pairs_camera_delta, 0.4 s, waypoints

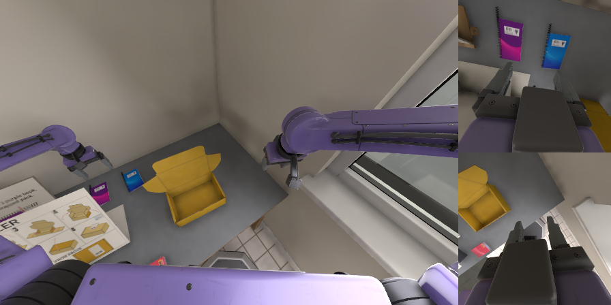R 144 38 494, -4 39 92, 99 -10 8, 50. L -588 81 686, 0 63 78, 83 -44 35, 87. Base. Camera 754, 0 -62 -79

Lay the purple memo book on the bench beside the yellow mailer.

R: position x=+0 y=+0 z=+0 | L: position x=-73 y=+95 z=+40 rotation rx=+0.1 ry=-0.3 rz=+0.0 | base forward=+0 left=+0 turn_left=+0.0
